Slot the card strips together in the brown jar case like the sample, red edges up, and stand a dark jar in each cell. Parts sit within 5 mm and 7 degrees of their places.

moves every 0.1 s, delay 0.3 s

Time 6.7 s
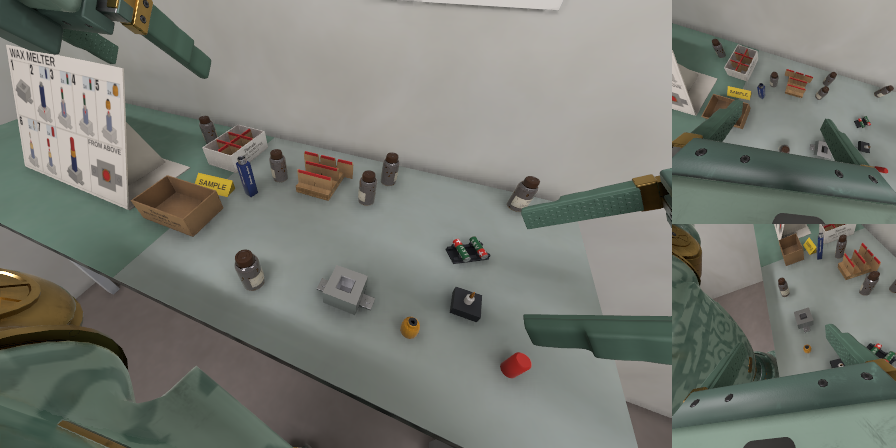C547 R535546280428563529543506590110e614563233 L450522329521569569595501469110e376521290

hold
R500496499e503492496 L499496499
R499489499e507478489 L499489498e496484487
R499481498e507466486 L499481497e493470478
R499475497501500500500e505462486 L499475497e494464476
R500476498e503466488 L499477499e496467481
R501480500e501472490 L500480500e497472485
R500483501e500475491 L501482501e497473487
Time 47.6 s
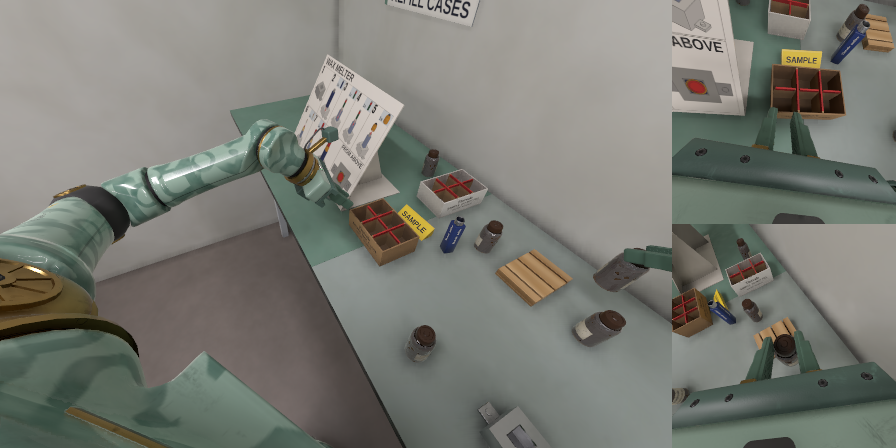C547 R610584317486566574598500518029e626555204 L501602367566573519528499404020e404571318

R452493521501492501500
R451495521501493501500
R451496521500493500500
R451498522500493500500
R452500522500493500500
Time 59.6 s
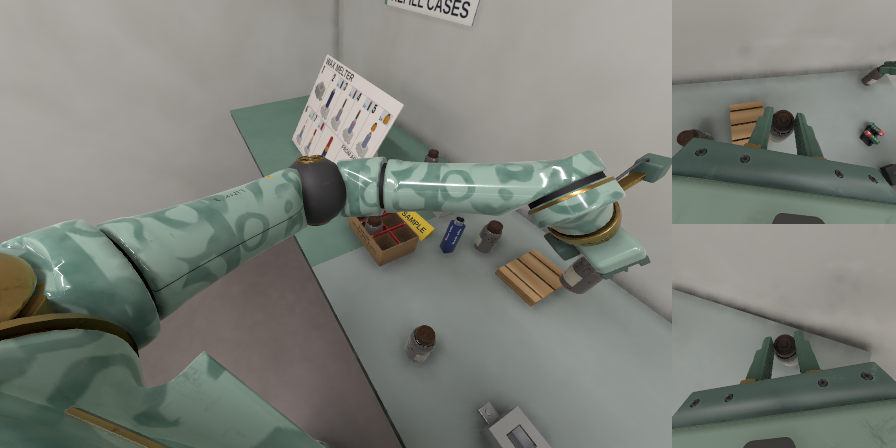C547 R679611239538566565586500449029e617538157 L597580315575565510513500401030e484558325

L459493535500494501500
L459496535500494500500
L458500535500494500500
L458502535500494500500
L458504535500494500500
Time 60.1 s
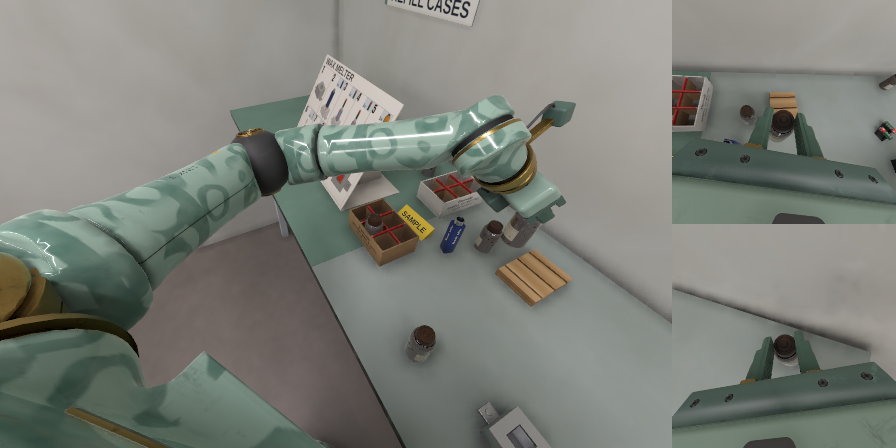C547 R679611239538566565586500449029e617538157 L575574334573566518524500403030e463556334

L459507534500494501500
L459510534500494501500
L460512533500494500500
L461516532500494500500
L462519532500494500500
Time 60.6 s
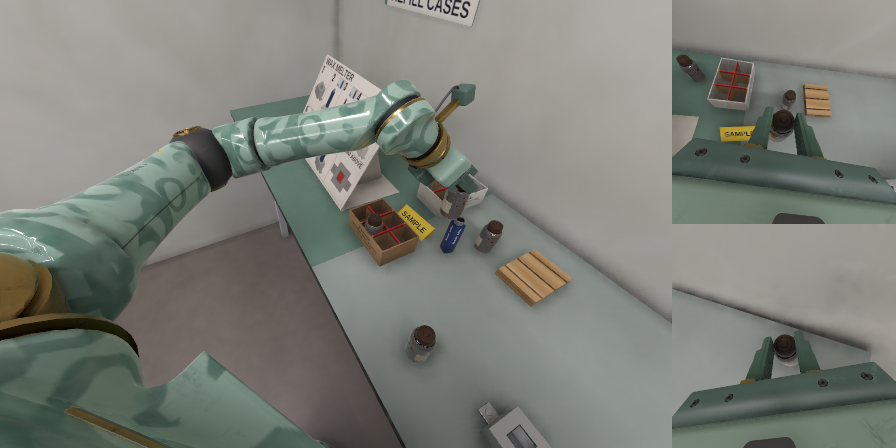C547 R679611239538566565586500449029e617538157 L552577352570566527535500406030e441558335

L465522529500494500500
L469523525500494500500
L477520519500496500500
L485513512500497500500
L493506505
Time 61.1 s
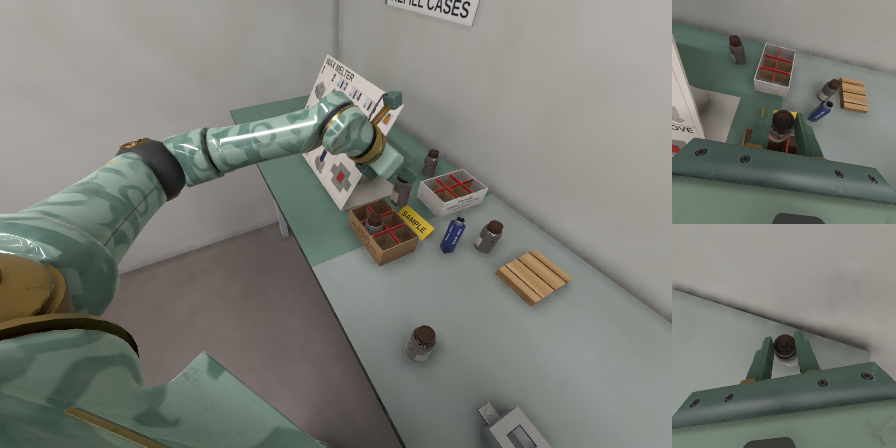C547 R679611239538566565586500449029e617538157 L531587369567566534546500411030e424562331

hold
hold
hold
L501504500
L502509500500501500500
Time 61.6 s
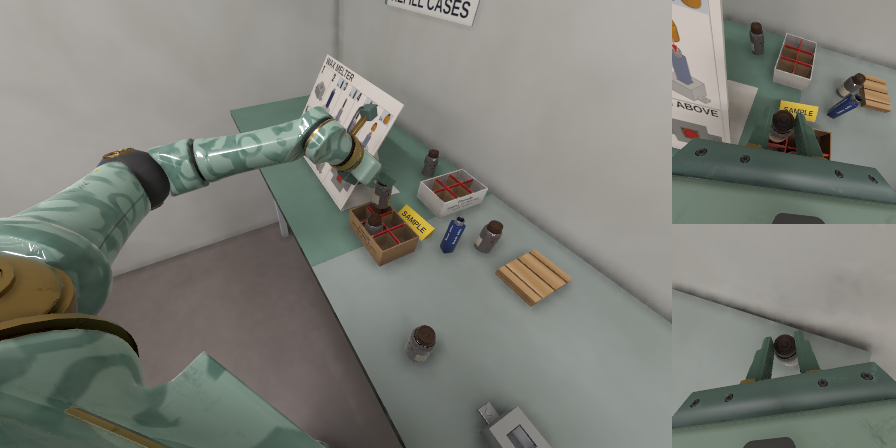C547 R679611239538566565586500449029e617538157 L526592374566566537549500413030e422563330

L501511500
L500509500
hold
L500501499
hold
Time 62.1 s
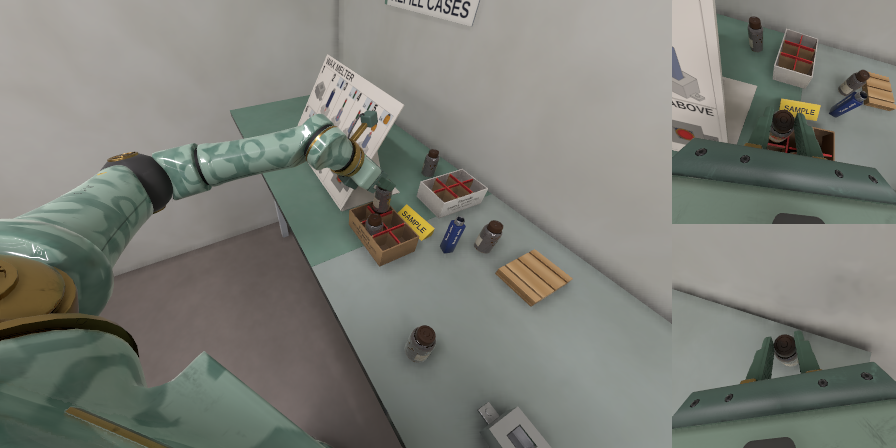C547 R679611239538566565586500449029e617538157 L526596374566566536548500412030e422565329

hold
L500507500
L500516500
L500522500
L499523499
L499516499
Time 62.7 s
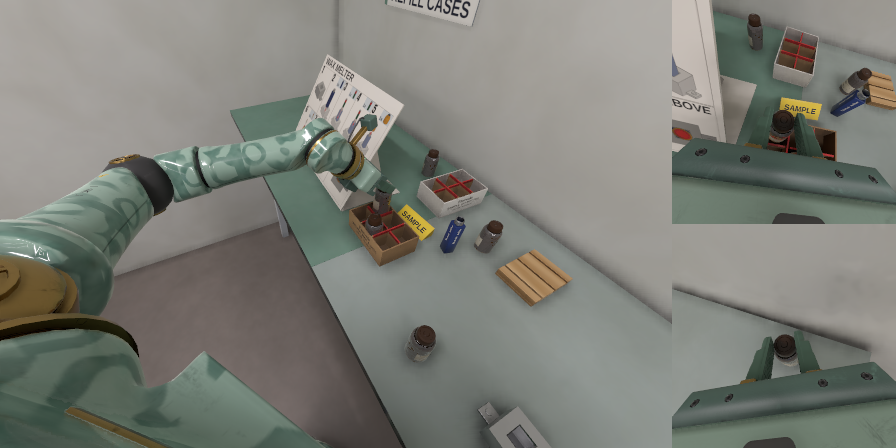C547 R679611239538566565586500449029e617538157 L526599374566566536548500412030e423567329

L499509500
L500504500
hold
hold
L500501500499500500510
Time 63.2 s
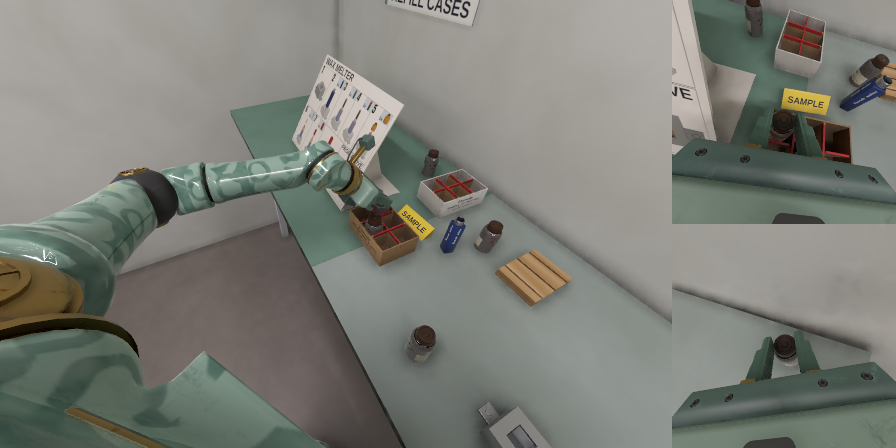C547 R679611239538566565586500449029e617538157 L526608374566565536548500412030e423570327

R499498500 L500498500499500500507
R497491502500499500500 L500490500
R494481505500498499500 L500480500500501501500
R483473511500495500500 L499469500500504502500
R473470519500492500500 L499461500499508503500
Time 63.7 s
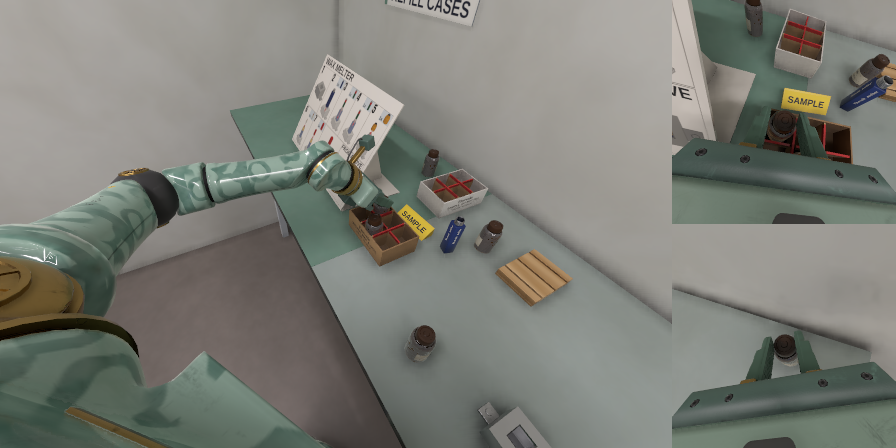C547 R679609240538566565586500449029e616537156 L526606374566566536548499412037e423570328

R465473526500491500500 L500458501498511503500
R460478529500490500500e498499497 L500459501498511503500
R457482531500490500500 L500467500499509503500
R456485531501490500500 L500477500499506502500
R456488531501490500500 L500489500499503501500
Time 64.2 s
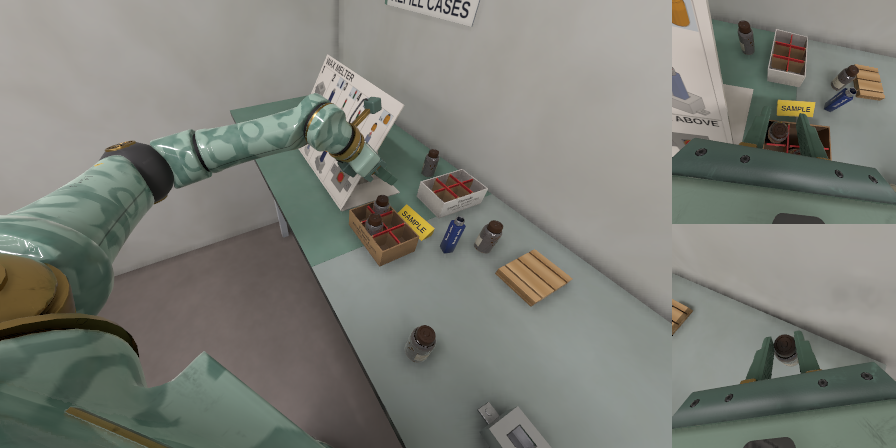C547 R664596250529566569592500462029e614533153 L526586374568570525535500406037e424558332

R456489532500490500500
R456491532500490500500
R455493532500490501500
R455494531500490501500
R456494531501490500500
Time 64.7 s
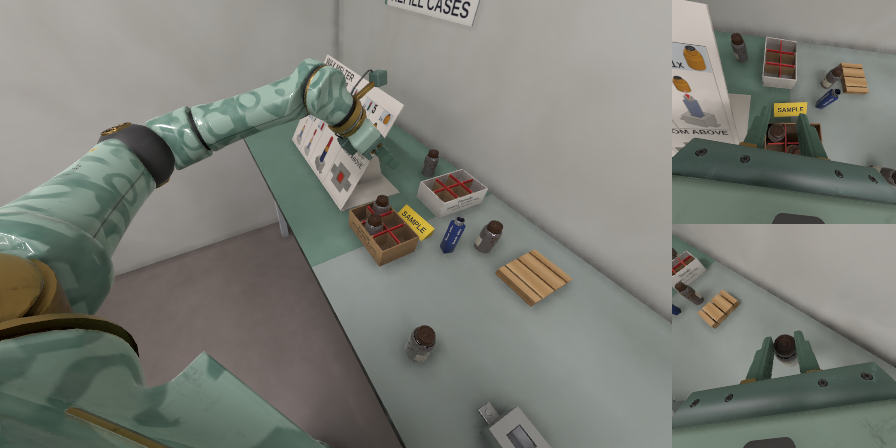C547 R640589267516566573598499479029e617537158 L527580374567571520529499404037e425555333

R456494531501490500500
R455495532500490500500
R455497531500490500500
R455497531500490500500
R455497531500490500500e507518542
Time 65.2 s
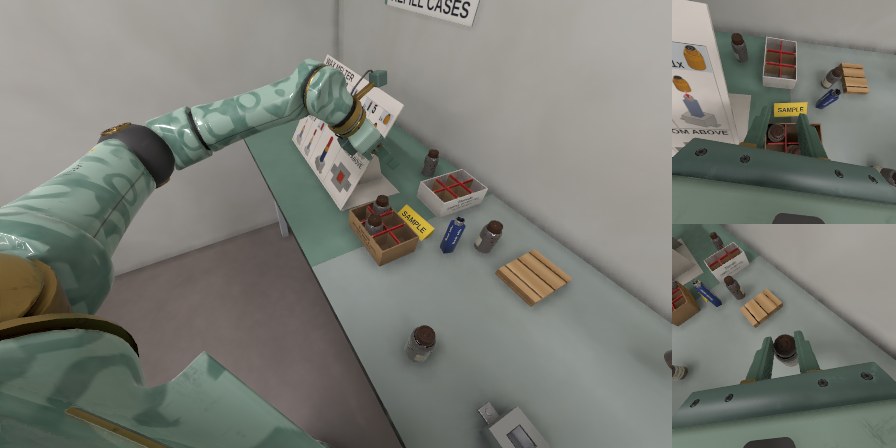C547 R615587285502566575600500498029e623547171 L527580374567571520529499404037e425555333

R455498531500490500500e505515544
R455498531501491500500e502514545
R456499530501491501500
R456500530500490500500
R456500530500490500500
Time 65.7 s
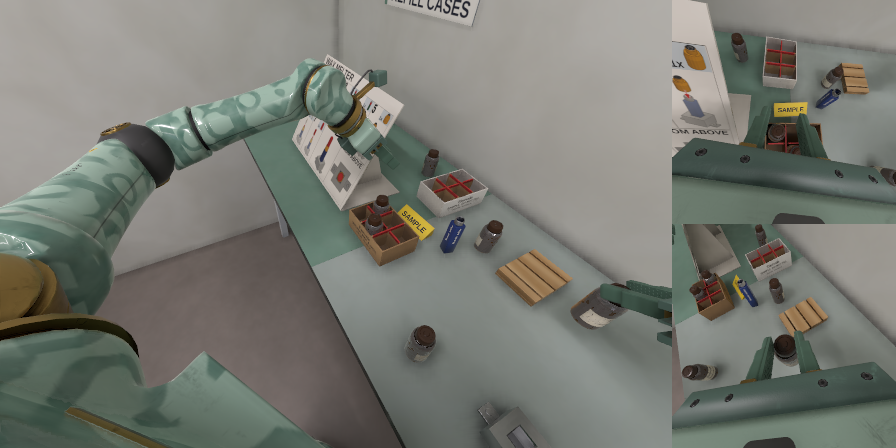C547 R590585301488566574599500517029e626556195 L527580374567571520529499404037e425555333

R455500530500490500500
R455501530500490500500
R456502530501491500500
R456503529501491500500
R456503529500490500500
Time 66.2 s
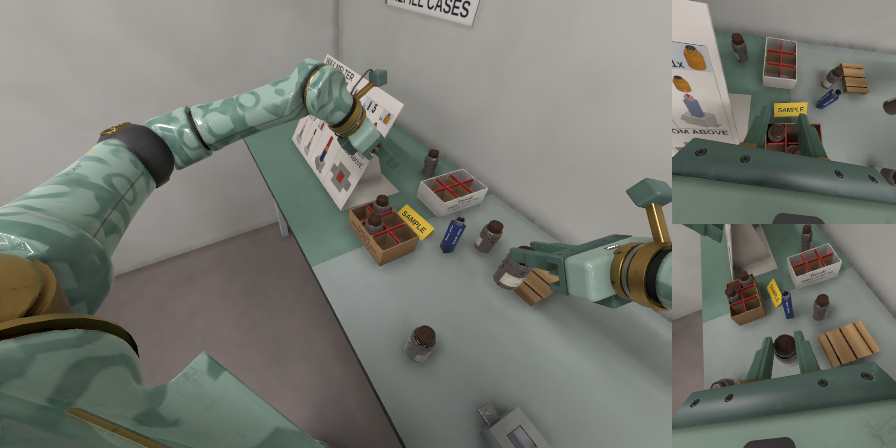C547 R566586318474567570594500535029e621562221 L527580374567571520529499404037e425555333

R456503530500490500500
R456504530500491501500e473499538
R457505529500491501500
R460506527501491500500
R463507525501492500500
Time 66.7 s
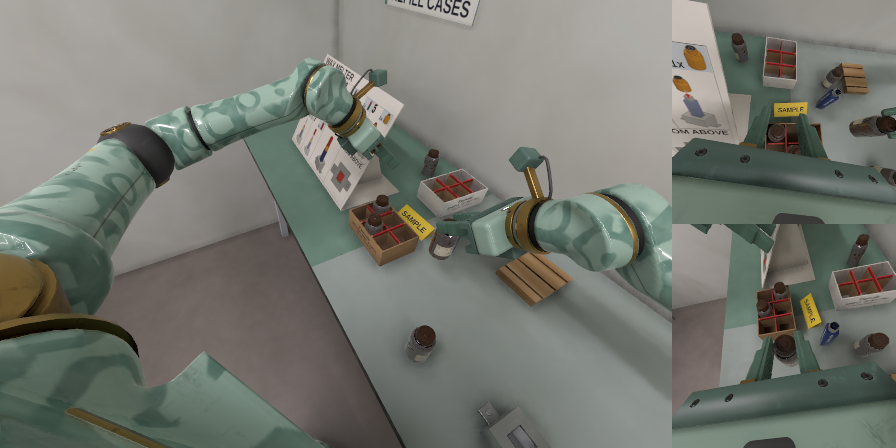C547 R541589335461567564586500551029e607564244 L527580374567571520529499404037e425555333

R472505519501494500500
R482503512500496500500
R492502506500498500500
hold
hold
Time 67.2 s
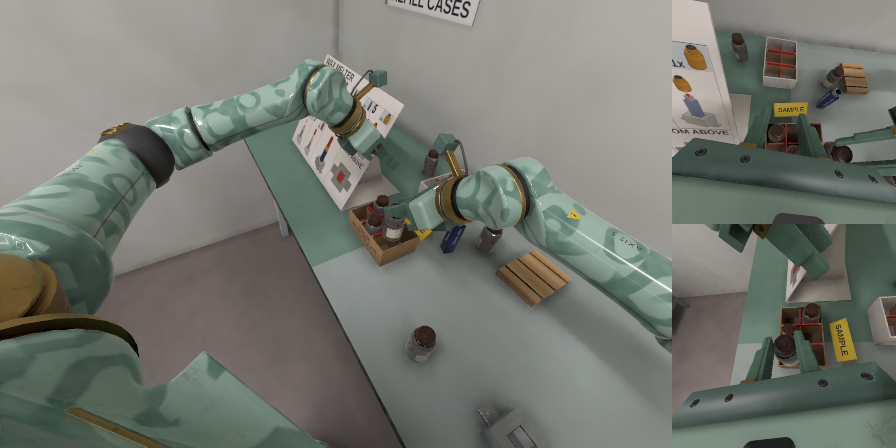C547 R523592346453567558578500563029e593564257 L527580374567571520529499404037e425555333

hold
R500499499
hold
R501499499
hold
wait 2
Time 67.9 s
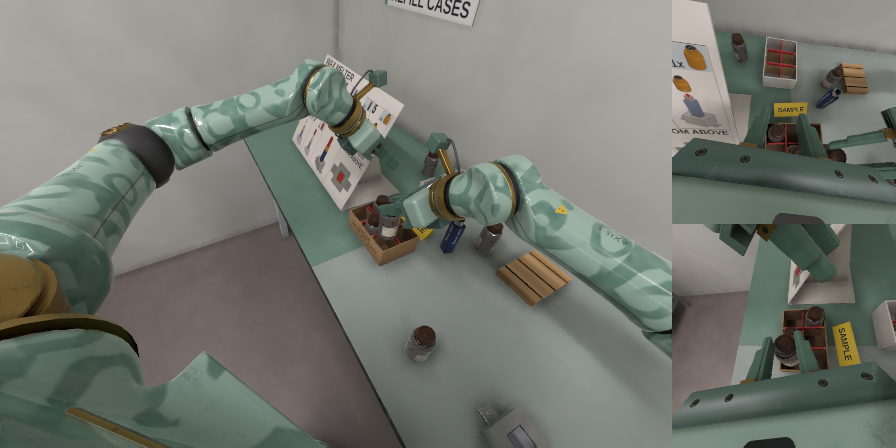C547 R523592347453566558578500563029e593564258 L527580374567571520529499404037e425555333

R500504498
R500508497500499501500
R500510498
R500509499
R499509499
R499508499
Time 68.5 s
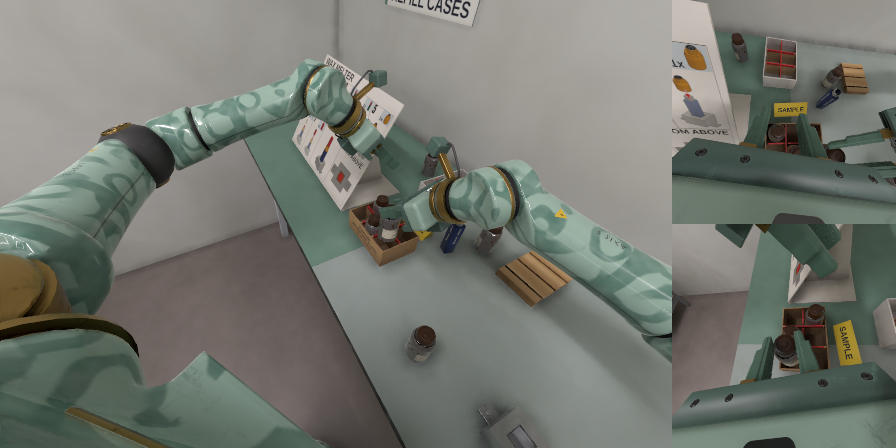C547 R523595346452566558577501564029e593566257 L527580374567571520529499404037e425555333

R500505499
hold
hold
hold
R500507500
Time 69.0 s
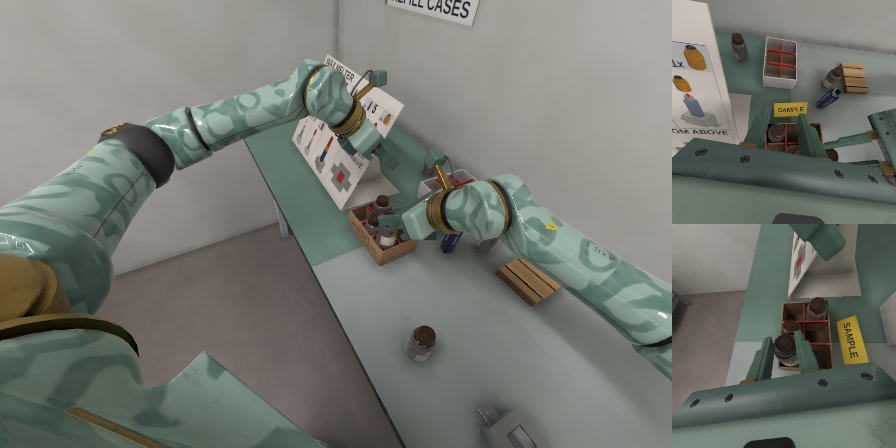C547 R523599346452566558577501564029e592568256 L527580374567571520529499404037e425555333

R500515499
R500521499 L500499500
R500523499
R499517499
R499510499
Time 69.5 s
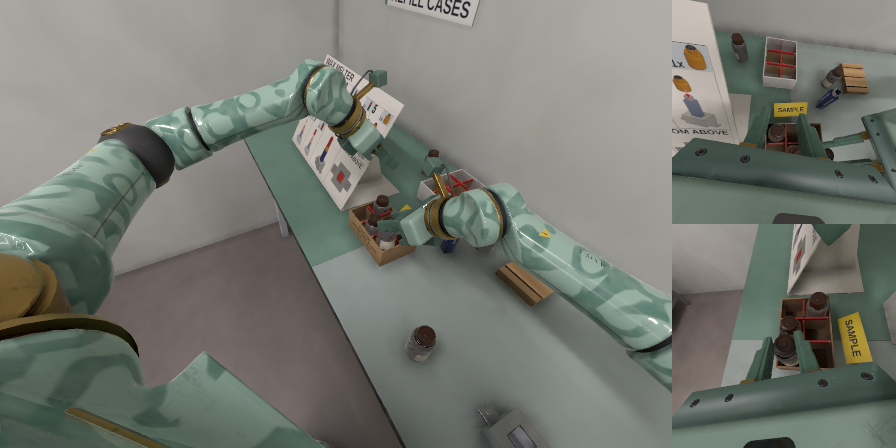C547 R523605346452566558577501564029e591571255 L527580374567571520529499404037e425555333

hold
R500501499
R500501499500500500500
hold
R500501500500500500510
R500500500500500500508
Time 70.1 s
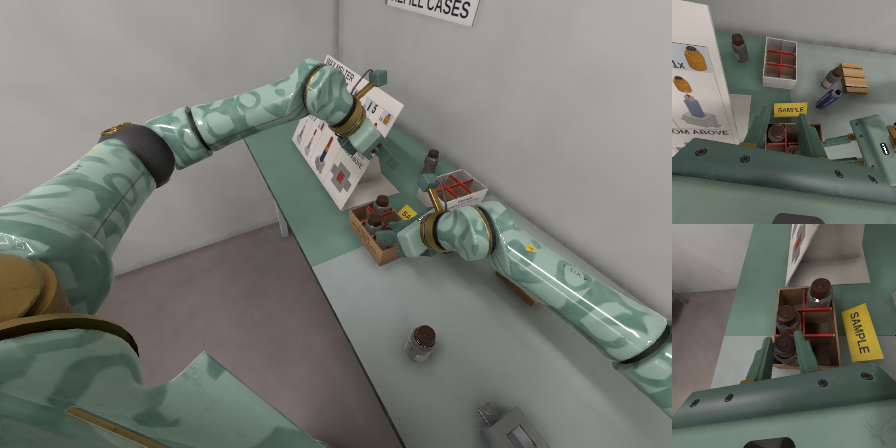C547 R523610346452565558577500564029e590574255 L527580374567571520529499404037e425555333

R500499499
R499491499
R500482498
R502477487499498499500
R504477470499496499500
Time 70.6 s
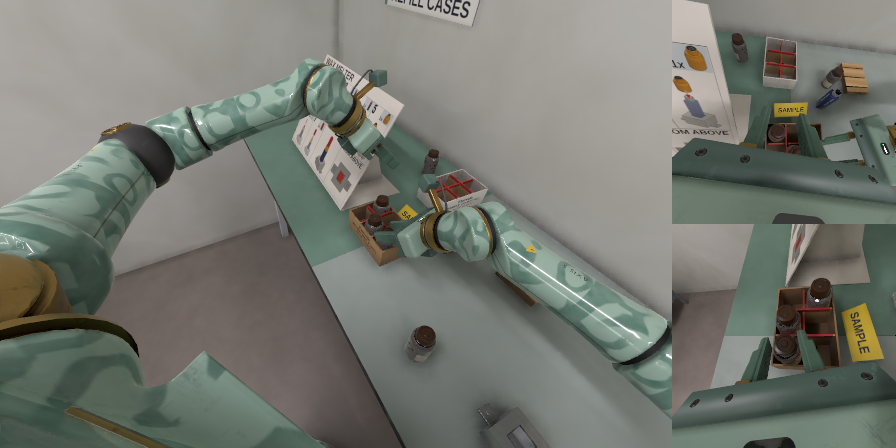C547 R523608346452565558577500564037e591574255 L527580374567571520529499404037e425555333

R505481456499494499500 L506502496500499501500
R506485450498493499500 L514505492500499502504
R506489447498493498500 L525509486500498503500
R506492446498493498500 L534513482499496504507
R506494447498493499500 L540514478499495505500
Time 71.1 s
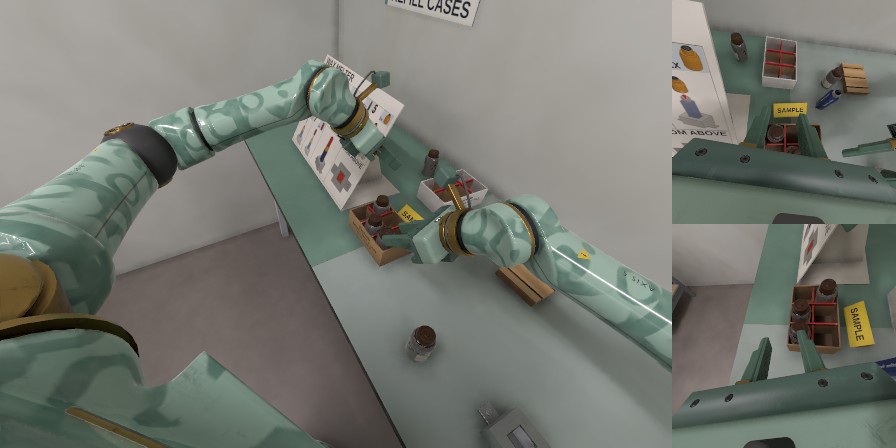C547 R525598329449567553572500569037e603568247 L529581373566572520530499405040e428555334

R506495449498494499500 L542515476499495505506
R505497458498495499500 L543516476499495505500
R503499471499496499500 L543516477498495505506
R501500484499497499500 L543517478498495505500
L543517479499495505503
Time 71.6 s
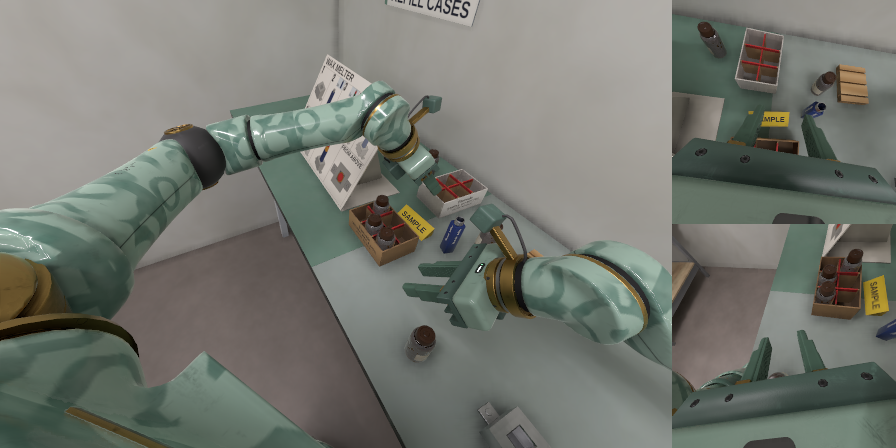C547 R529594303446570546564500577037e615566233 L551590362558578524538500407053e449557335

R500500498 L542516481499495504500
R500500499 L540516483498495504500
L532514487499496504500
L522509492499497502500
L512505497
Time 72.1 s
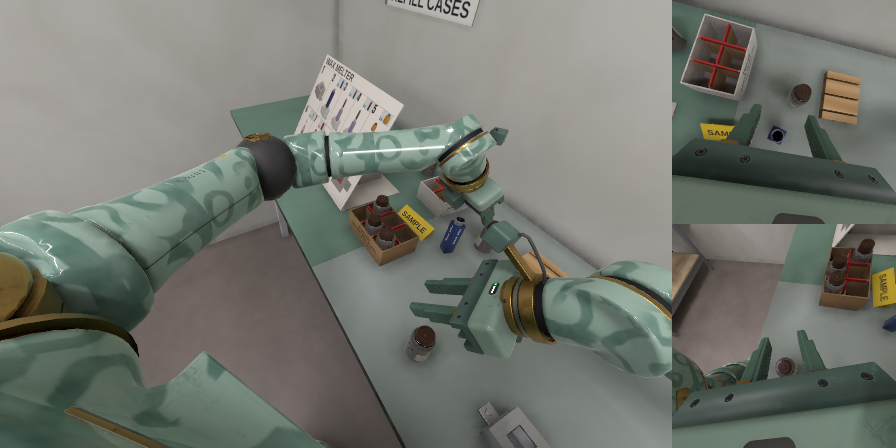C547 R529594299445571544562500578037e616565230 L575600351548584525547500412062e477558329

L504502499500500500500
hold
hold
L505501503500500500493
L511504507500500500484
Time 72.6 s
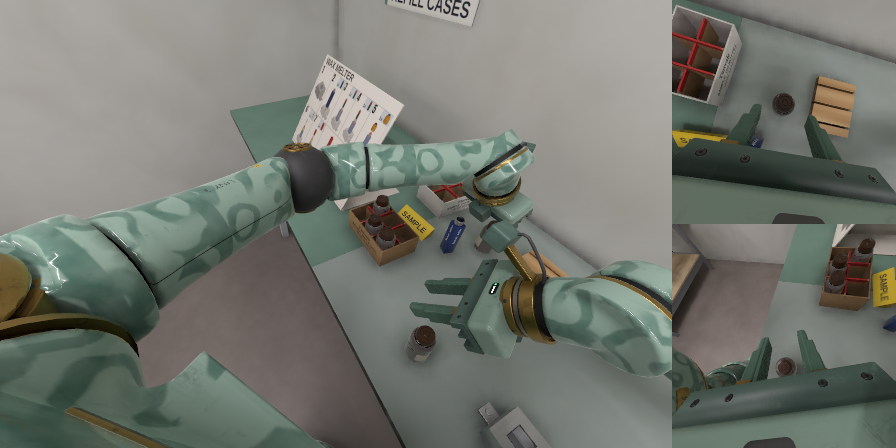C547 R529594299445571544562500578037e616565230 L581603349545586525549500413062e485558324

L514509508
L513513507
L509513505
L504510502
hold
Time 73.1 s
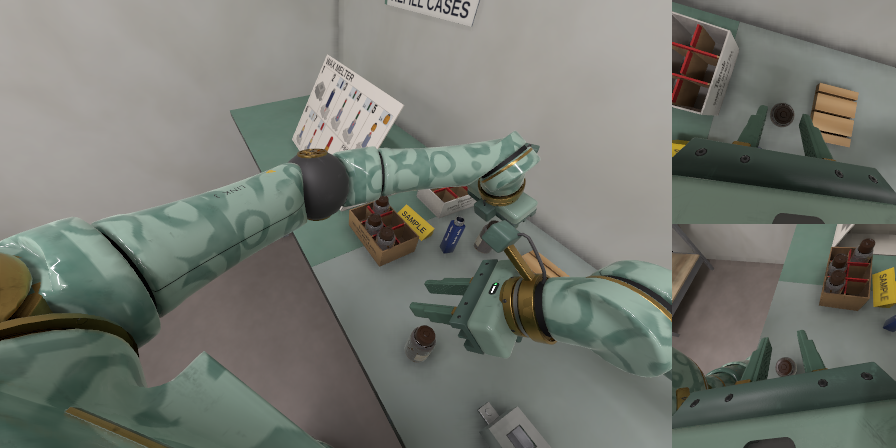C547 R529594299445571544562500578037e616565230 L587607353545586525549500413046e492558319

hold
hold
L500500500500500500494
hold
hold
hold
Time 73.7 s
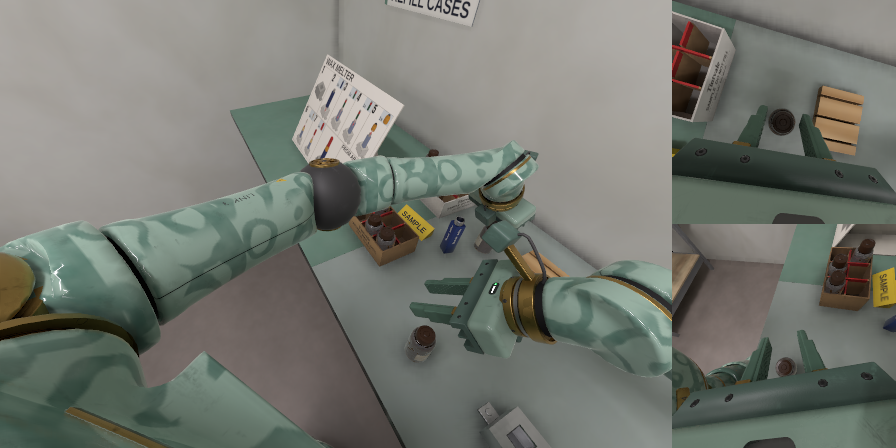C547 R529594299445571544562500578037e616565230 L588609353545586525549500413046e494559317

L499499500500500500460
hold
hold
L500500499
hold
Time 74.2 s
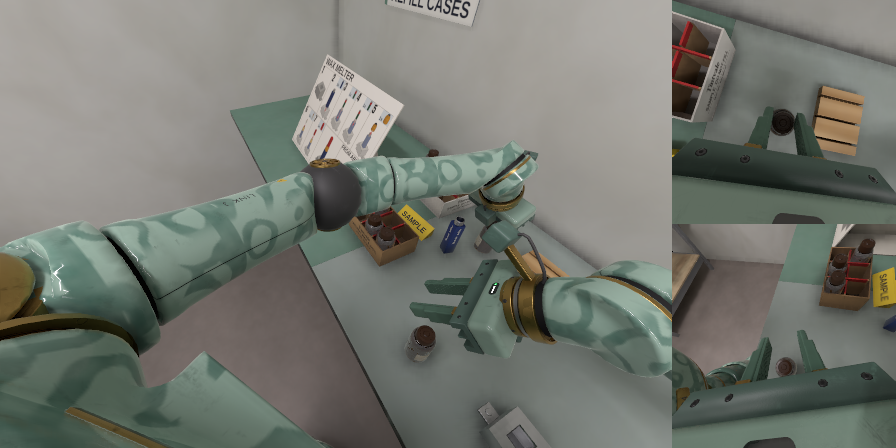C547 R529594299445571544562500578037e616565230 L588610354545586525549500413030e494559317

hold
L499490500
L498479500
L495465501500501500500
L491457501500503500500
L486453503500503500500
L480453504500503500500
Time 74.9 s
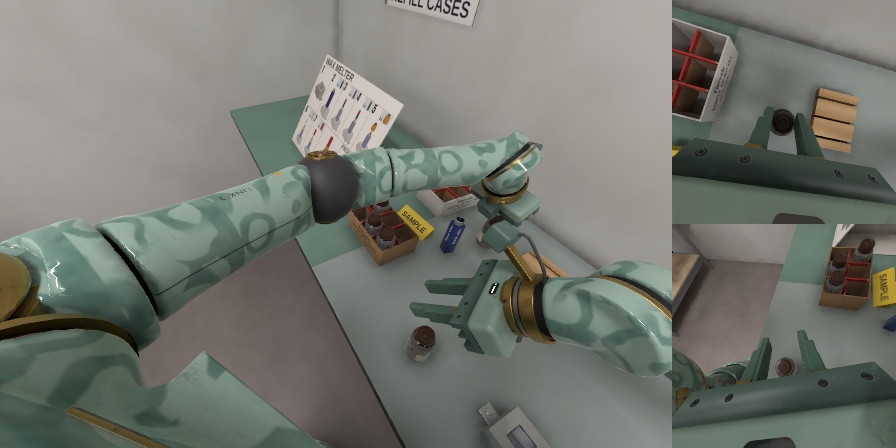C547 R529594299445571544562500578037e616565230 L587601354545586525548500412030e492555320

L472457505499503500500
L465462507499503500500
L458471509500503500500
L453480509500503500500
L450491510499503501500
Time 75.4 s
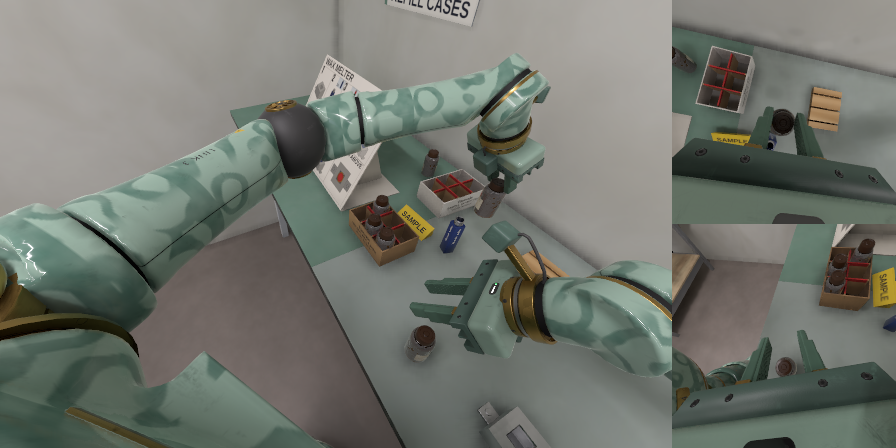C547 R529594299445571544562500578037e616565230 L574578356547586522543500410030e478544330

L450502510499503501500
L451513509499503500500
L454522508499504500500
L460528507500503500500
L468531505500503500500
